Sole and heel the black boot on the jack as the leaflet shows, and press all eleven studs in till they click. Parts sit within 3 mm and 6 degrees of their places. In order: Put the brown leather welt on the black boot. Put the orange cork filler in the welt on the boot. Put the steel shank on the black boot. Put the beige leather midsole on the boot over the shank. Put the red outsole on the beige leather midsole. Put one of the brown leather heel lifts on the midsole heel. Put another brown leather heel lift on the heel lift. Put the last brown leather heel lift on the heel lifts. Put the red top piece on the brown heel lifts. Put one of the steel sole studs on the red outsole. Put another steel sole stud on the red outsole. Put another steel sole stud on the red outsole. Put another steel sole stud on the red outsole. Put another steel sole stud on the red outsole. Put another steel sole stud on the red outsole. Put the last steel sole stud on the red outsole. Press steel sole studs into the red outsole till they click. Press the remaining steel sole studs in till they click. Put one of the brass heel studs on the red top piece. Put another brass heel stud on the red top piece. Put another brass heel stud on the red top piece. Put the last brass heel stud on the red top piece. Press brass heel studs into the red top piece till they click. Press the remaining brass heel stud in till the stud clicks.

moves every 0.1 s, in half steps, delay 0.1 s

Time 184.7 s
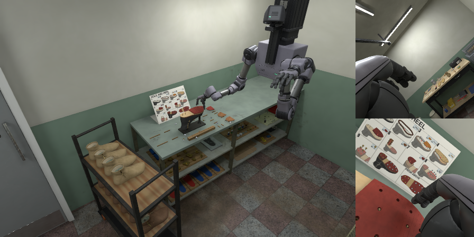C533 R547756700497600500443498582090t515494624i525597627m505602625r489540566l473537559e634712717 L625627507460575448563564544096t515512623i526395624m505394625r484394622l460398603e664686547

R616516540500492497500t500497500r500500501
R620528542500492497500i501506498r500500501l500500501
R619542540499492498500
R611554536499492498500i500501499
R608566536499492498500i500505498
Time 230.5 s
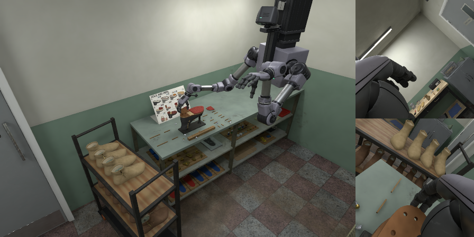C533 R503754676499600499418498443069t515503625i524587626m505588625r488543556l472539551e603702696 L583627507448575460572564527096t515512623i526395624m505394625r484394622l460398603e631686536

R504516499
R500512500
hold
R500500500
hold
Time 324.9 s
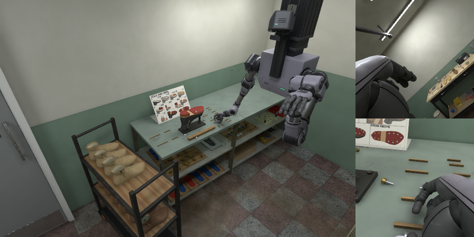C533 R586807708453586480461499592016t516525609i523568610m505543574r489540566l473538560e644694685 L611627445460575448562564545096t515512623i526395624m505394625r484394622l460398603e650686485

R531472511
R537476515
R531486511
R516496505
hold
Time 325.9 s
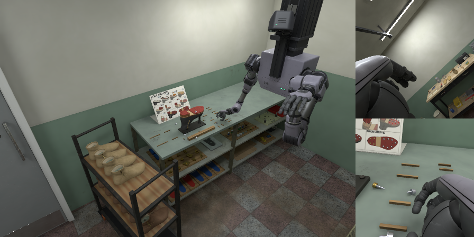C533 R592803710451586482461497592015t516525609i523568610m505543574r489540566l473538560e650689688 L611628445460575448562564545096t515512623i526395624m505394625r484394622l460398603e650686485

R473522471512502509500
R477524480509502508500
R486524485
R492518493
R496512498
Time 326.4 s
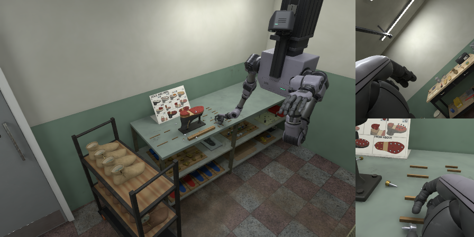C533 R586808704446583489463488592015t516525609i523568610m505543574r489540566l473538560e646698679 L611627445460575448562564545096t515512623i526395624m505394625r484394622l460398603e650686485

R500506500502500499500
hold
R500502500
hold
hold
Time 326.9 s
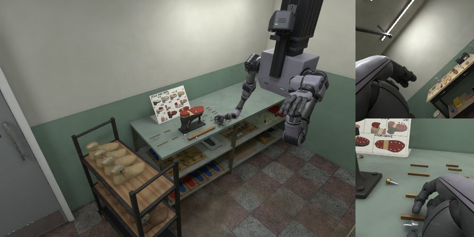C533 R586810704446584490463487592015t516525609i523568610m505543574r489540566l473538560e645700677 L611627445460575448562564545096t515512623i526395624m505394625r484394622l460398603e650686485

hold
R500502500
R500504500
R500506500
R500506500
R500500500
hold
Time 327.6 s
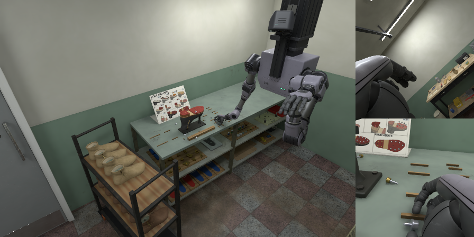C533 R586810704446584490463487592015t516526608i523568609m505543574r489540566l473538560e644700677 L611627445460575448562564545096t515512623i526395624m505394625r484394622l460398603e650686485

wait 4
Rt499499500i500499500
Rt500503500i500495500
hold
Rt500504500i500495500
Ri500495500
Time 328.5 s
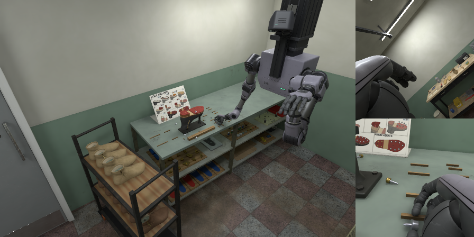C533 R586810704446584490463487592011t516528608i522564610m505543574r489540566l473538560e644700677 L611627445460575448562564545096t515512623i526395624m505394625r484394622l460398603e650686485

Rt500502500i500495500
R500500500t500502500i500495500
Rt500503500i500495500
Rt500503500i500495500
Rt500504500i500497500
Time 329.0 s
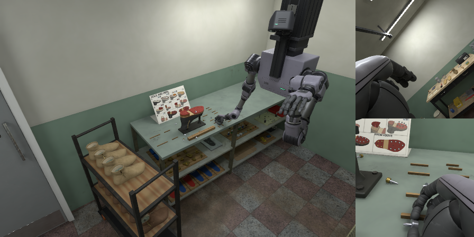C533 R586810704446584490463487592004t516531609i522556610m505543574r489540566l473538560e644700677 L611627445460575448562564545096t515512623i526395624m505394625r484394622l460398603e650686485

Rt500501499i500498499
Rt501504498i500496497m500500497r500501498l500500498
R499502498r500500497
Rm500500497l500500497
R500502500t500504499i500496499m500500497r500500497
Rm500500497l500500498
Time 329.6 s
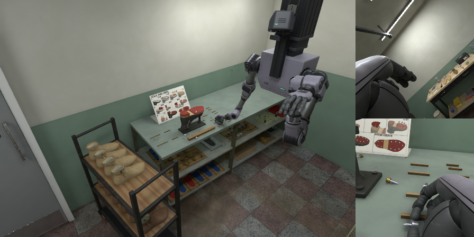C533 R586810704446584490463487592003t516531608i522556610m505543571r489540563l473538557e644700677 L611627445460575448562564545096t515512623i526395624m505394625r484394622l460398603e650686485

R499502498r500501498l500501498
hold
Ri500496498
R500502500m500501499r500501499
Rt501505498i500495497m500501498l500500499
Rr500501498l500501498
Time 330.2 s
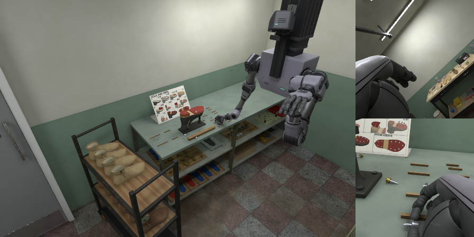C533 R586810704446584490463487592003t516531609i522556610m505544568r488541560l473539555e644700677 L611627445460575448562564545096t515512623i526395624m505394625r484394622l460398603e650686485

Rm500500498
Rt500505498r500500498
Rl500500499
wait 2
R502488499
R503474500498502501500
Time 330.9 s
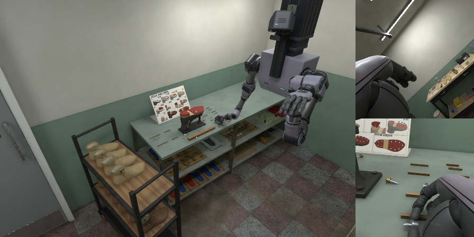C533 R586810704446584490463487592003t515532608i522556610m505544565r488542558l472539552e644700677 L611627445460575448562564545096t515512623i526395624m505394625r484394622l460398603e650686485

R502458503495504506500i500496498m500500499
R498448501491508512500
R493448500485512517500t501505498i499495497
R487452500480516520500
R483456501477518525500
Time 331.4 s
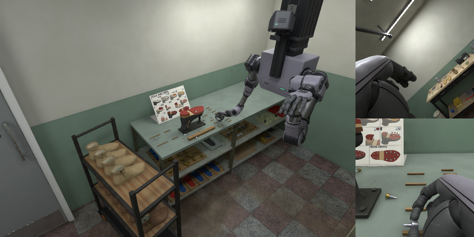C533 R585799704439578487470492595003t515532608i522556610m505544564r488542558l472539552e651693684 L612627445460575448562564545096t515512623i526395624m505394625r484394622l460398603e650686485

R484456499477520525500
R487458500477520525500
R484456499475520527500
R484460499477520525500
R484460499477520525500
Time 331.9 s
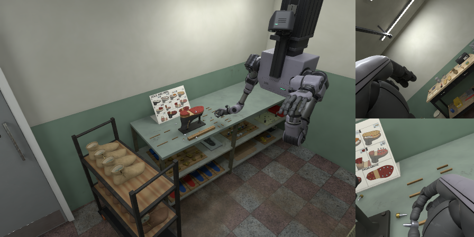C533 R580787704421559485487509599003t515531608i522556610m505544564r488542558l472539552e654687688 L611627445460575448562564545096t515512623i526395624m505394625r484394622l460398603e650686485

R486462498477520525500
R486460498477518525500
R485460497477520525500
R486460498477520525500
R485460497477520525500t502504499i500496498m500500501r500500501l500500501
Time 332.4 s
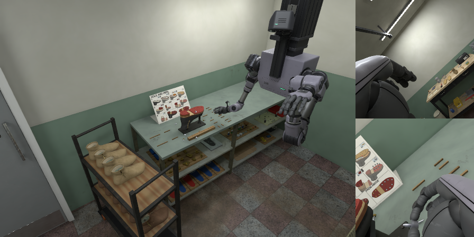C533 R576775703407535491502530595003t515531608i522556610m505544564r488542558l472539552e655683691 L611627445460575448562564545096t515512623i526395624m505394625r484394622l460398603e650686485

R483460498477520525500m500500502
R483460498477520525500t501504499r500500502l500500502
R483460498477520525500m500500502
R483458498477520525500l500499501
R482458496477520525500
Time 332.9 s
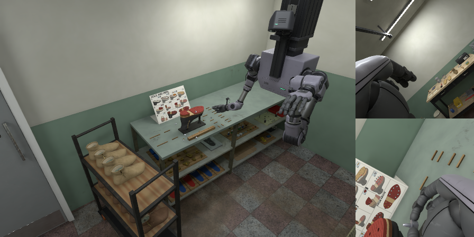C533 R571763703401513503509551586004t515531609i522555610m505544567r488542560l473539554e655680693 L611627445460575448562564545096t515512623i526395624m505394625r484394622l460398603e650686485

R482458496475520527500
R482460496477518525500
R481462495478518527500
R479466496477518525500
R479468496475518527500
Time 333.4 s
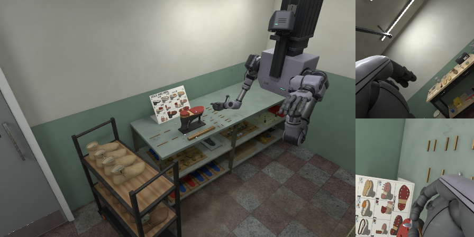C533 R567753703402495517509568573004t515531609i522555610m505544567r488542560l473538554e654679695 L611627445460575448562564545096t515512623i526395624m505394625r484394622l460398603e650686485

R479472496475518527500
R479478496476518528500
R478482494475516527500
R479484496475516527500
R479486496475516527500
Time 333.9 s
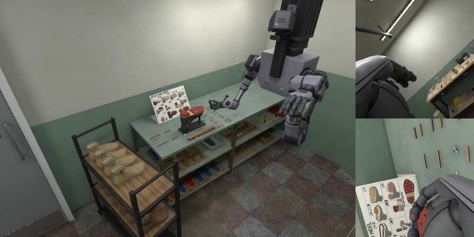C533 R562746703410477537500585553004t515531609i522556610m505544567r488542560l473538554e650680696 L611627445460575448562564545096t515512623i526395624m505394625r484394622l460398603e650686485

R479488496475516527500
R480488497475516527500
R480488497475516527500
R481488495475516527500
R481488495475514527500
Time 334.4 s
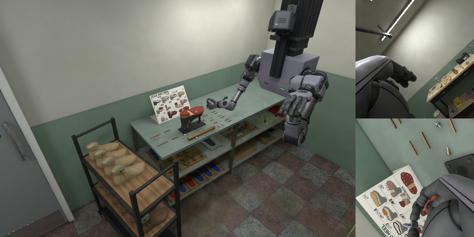C533 R557743702422468553486593535004t515531609i522556610m505544567r488542560l473538554e646682695 L611627445460575448562564545096t515512623i526395624m505394625r484394622l460398603e650686485

R479486496475516527500
R479486496475516527500
R479486496475516527500
R479486496475514527500
R479486496477514525500
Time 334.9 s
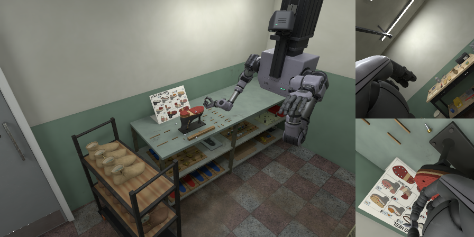C533 R553739702438466571468593517004t515531609i522556610m505544567r488542560l473538554e642684694 L611627445460575448562564545096t515512623i526395624m505394625r484394622l460398603e650686485

R479486496475516527500
R479484496475516527500
R478484497475516527500
R478484497475516527500
R478486497475516527500
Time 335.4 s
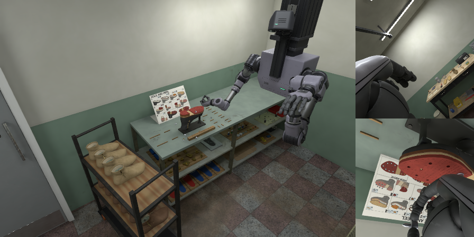C533 R548736702457471585448585503004t515531609i522556610m505544567r488542560l473538554e636685695 L611627445460575448562564545096t515512623i526395624m505394625r484394622l460398603e650686485

R478488497475516527500
R478494497475516527500
R478498497477514525500
R476502498476516528500
R476506498476516528500
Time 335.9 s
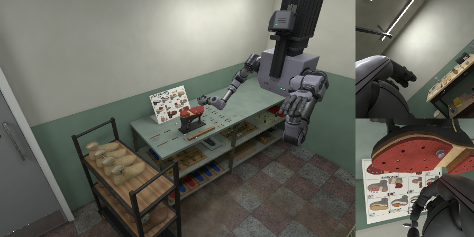C533 R542734701477484596427568494004t515531609i522556610m505544567r488542560l473538554e628686694 L611627445460575448562564545096t515512623i526395624m505394625r484394622l460398603e650686485

R476510498476516528500
R478514497475514527500
R478514497475514527500
R479514499476516528500
R479516499478516527500
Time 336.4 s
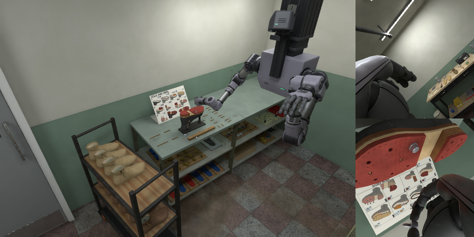C533 R538738701491500600413549492004t515531609i522556610m505544567r488542560l473538554e624689692 L611627445460575448562564545096t515512623i526395624m505394625r484394622l460398603e650686485

R479516499476516528500
R480514500475516527500
R481512502477514525500
R487508500487508515500
R496502498495504506500
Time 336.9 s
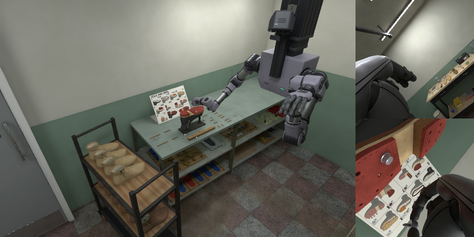C533 R533742701503520598403526497004t515531609i522556610m505544567r488542560l473538554e620691688 L611627445460575448562564545096t515512623i526395624m505394625r484394622l460398603e650686485

hold
R500500500
R498502501500500500500
R493506500493506510500
R484510502483512521500
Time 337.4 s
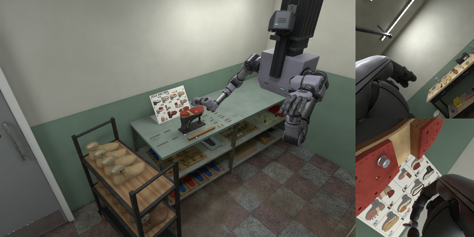C533 R532743701504522598403524498004t515531609i522556610m505544567r488542560l473538554e619692688 L611627445460575448562564545096t515512623i526395624m505394625r484394622l460398603e650686485

R480512500477516525500
R480514500476516528500
R480514500476516528500
R481516502476516528500
R478514501476516528500
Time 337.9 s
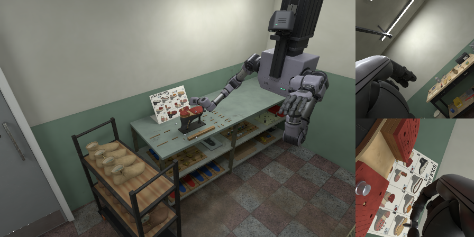C533 R527747701510544589401499511004t515531609i522556610m505544567r488542560l473538554e615693686 L611627445460575448562564545096t515512623i526395624m505394625r484394622l460398603e650686485

R480514500478514527500
R483514501478514524500
R484516502480512523500
R486526501485510519500
R493536500490506513500
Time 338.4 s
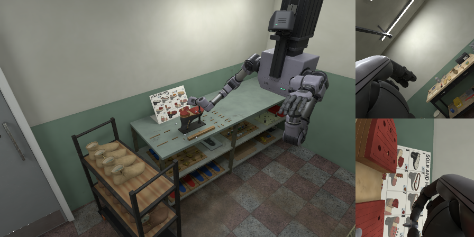C533 R523753701508562578405482525004t515531609i522556610m505544567r488542560l473538554e613695683 L611627445460575448562564545096t515512623i526395624m505394625r484394622l460398603e650686485

R497536500495504506500
R500524500
R499514498
hold
hold
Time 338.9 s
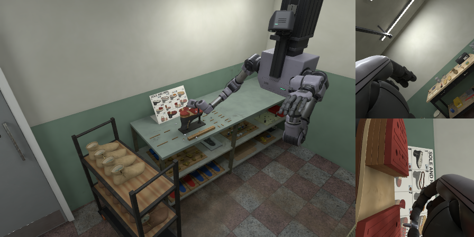C533 R522758700508564577406479527004t515531609i522556610m505544567r488542560l473538554e613698679 L611627445460575448562564545096t515512623i526395624m505394625r484394622l460398603e650686485

Ri500497499m500500501r500499501
hold
hold
R500502503
R500506503
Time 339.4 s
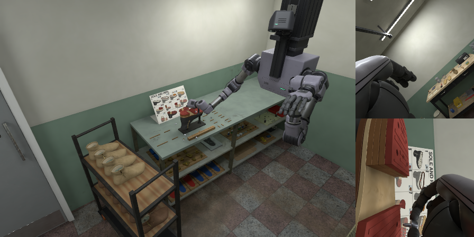C533 R522759701508564577406480527003t515532609i522556611m505544568r489541561l473538554e613698679 L611627445460575448562564545096t515512623i526395624m505394625r484394622l460398603e650686485

R500508503
R500508500
R500506500
hold
R500502500
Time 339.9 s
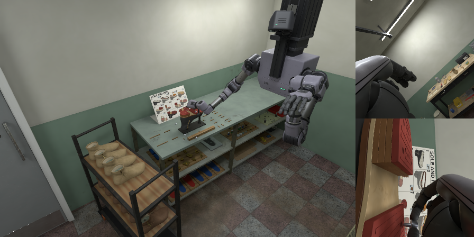C533 R522760701508564577406479527003t515532609i522556611m505544568r489541561l473538554e613699678 L611627445460575448562564545096t515512623i526395624m505394625r484394622l460398603e650686485

R500502500
R500504500
hold
R499502498
R499502498
hold
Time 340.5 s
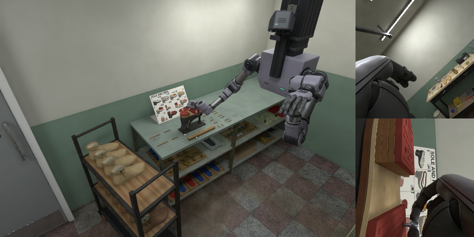C533 R522761701508564577406479527003t515532609i522556611m505544568r489541561l473538554e613699678 L611627445460575448562564545096t515512623i526395624m505394625r484394622l460398603e650686485

R501502502
R501502502
R500504500
R500504497
R500504497
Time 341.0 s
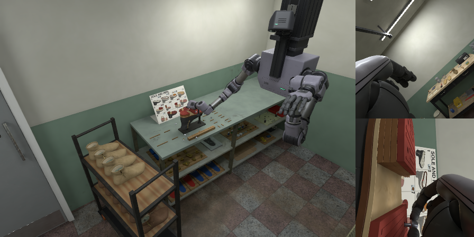C533 R522761701508564577406480527003t515532609i522556611m505544568r489541561l473538554e612700677 L611627445460575448562564545096t515512623i526395624m505394625r484394622l460398603e650686485

R502504499
hold
hold
R500500500
hold
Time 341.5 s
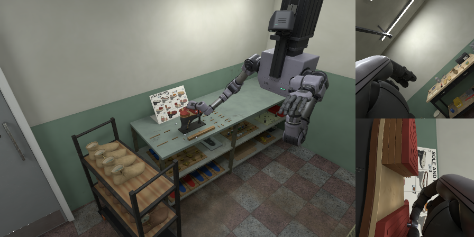C533 R522762700508564577406479527003t515532609i522556611m505544568r489541561l473538554e613700676 L611627445460575448562564545096t515512623i526395624m505394625r484394622l460398603e650686485

Rt501503498i500497498
Rt500501499i500499499
Rt500499500i500501500
hold
Rt500499500i500501500
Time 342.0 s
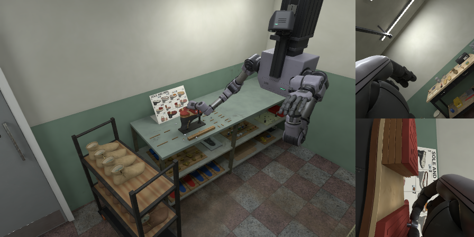C533 R522762700508564577406479527004t515531609i522556610m505544568r489541561l473538554e613700676 L611627445460575448562564545096t515512623i526395624m505394625r484394622l460398603e650686485

Rt500498500i500502500
Rt500497500i500505500m500500502r500500501l500500501
Rt500494500i501508499m500500504r500499503l500499503
Rt500493501i501509500m500500504r500499504l500499504
Rt500496500i501506500m500500504r500500504l500499504
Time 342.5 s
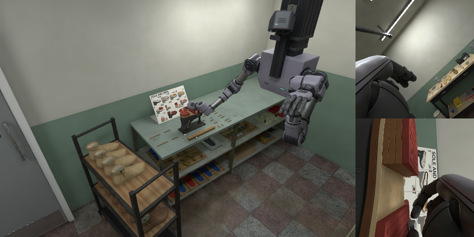C533 R522762700508564577406480527012t515527609i522563610m505544571r489540562l473538556e613700676 L611627445460575448562564545096t515512623i526395624m505394625r484394622l460398603e650686485

Rt500499500i500503500
Rt500501499
Rr500500501
hold
R500498500
R499492498
R500484497
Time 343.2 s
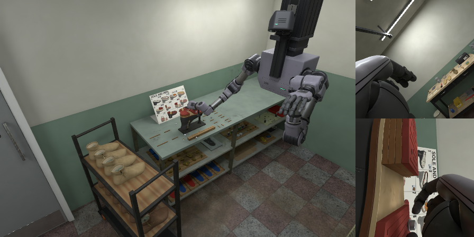C533 R522762700508564577406479527016t515525608i523567610m505544574r489540566l473537559e613700676 L611627445460575448562564545096t515512623i526395624m505394625r484394622l460398603e650686485

R503470500
R506460505
R509458508
R510466510
R508480507
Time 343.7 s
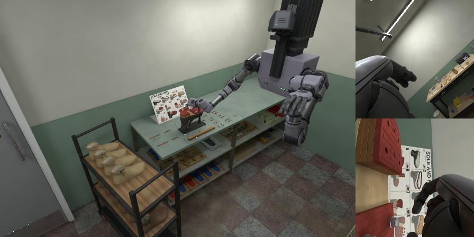C533 R524754701508564577406479527016t515525608i523567610m505544574r489540566l473537559e614694685 L611627445460575448562564545096t515512623i526395624m505394625r484394622l460398603e650686485

hold
hold
hold
R500500480496492498500
R500500454492484496500
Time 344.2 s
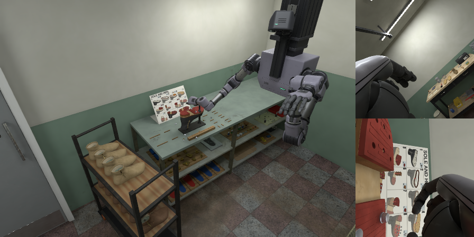C533 R524752702508564577406479527016t515525608i523567610m505544574r489540566l473537559e614693686 L611627445460575448562564545096t515512623i526395624m505394625r484394622l460398603e650686485

R503498428490476493500
R502498410486470491500
R503500395480462487500
R503506385478456484500
R503526385476456485500
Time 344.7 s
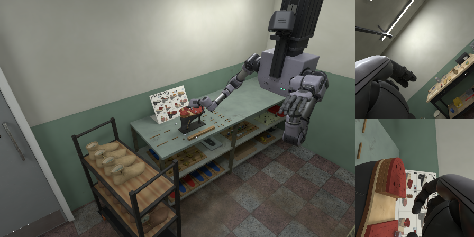C533 R524752683496572570401488506016t515525608i523567610m505544574r489540566l473537559e618694686 L611627445460575448562564545096t515512623i526395624m505394625r484394622l460398603e650686485

R501548389478456487500
R502572400480462487500
R501588412482464489500
R499598423483468491500
R501608432483468491500
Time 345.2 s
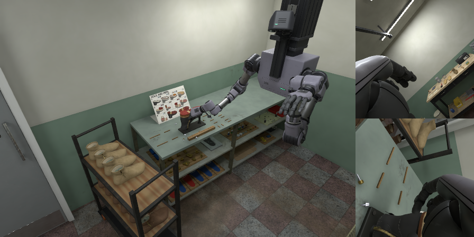C533 R524765655483583553404498472016t515525608i523567610m505544574r489540566l473537559e624703674 L612627445460575447562564545096t515512623i526395624m505394625r484394622l460398603e650686485

R502610440483470491500
R502606453484470492500
R500596470487474492500
R501578484488478494500
R501556494491484494500
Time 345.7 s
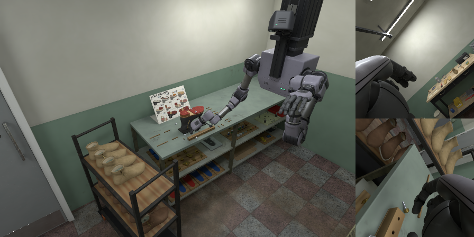C533 R524794641478591536415500447016t515525608i523567610m505544574r489540566l473537559e621711658 L612627445460575447562564545096t515512623i526395624m505394625r484394622l460398603e650686485

R502536499492490496500
R500518500496494498500
hold
hold
hold
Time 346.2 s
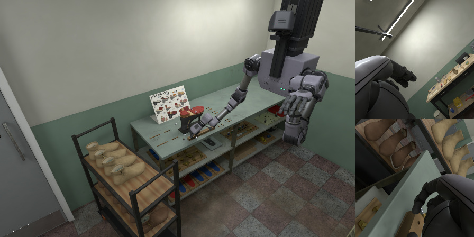C533 R524801640478593530419500441016t515525608i523567610m505544574r489540566l473537559e619712656 L611627445460575448562564545096t515512623i526395624m505394625r484394622l460398603e650686485

R504482505504502509500
R509466508511502517500
R514472509510502520500
R511488504507502520500
R511498504509502518500
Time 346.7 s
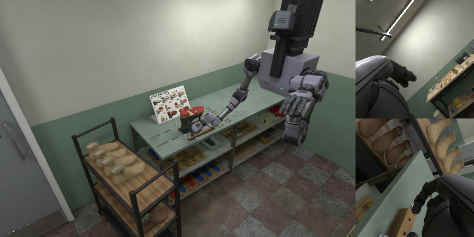C533 R525796641470588536419495442016t515525608i523567610m505544574r489540566l473537559e623711660 L612628445460575448562564545096t515512623i526395624m505394625r484394622l460398603e650686485

R510506507509502518500
R510522507509502518500
R509540508508500517500
R505546504505500514500
R502542503502500509500
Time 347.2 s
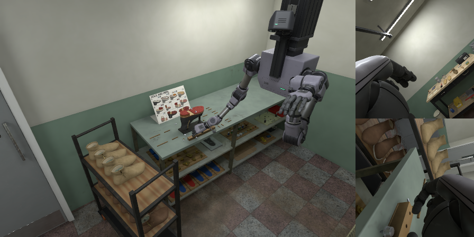C533 R528801644456578544419486443016t515525608i523567610m505544574r489540566l473537559e620710660 L612627445460575448562564545096t515512623i526395624m505394625r484394622l460398603e650686485

R501532502
R500520503
R498510501500498500500
hold
R500500500500500500500
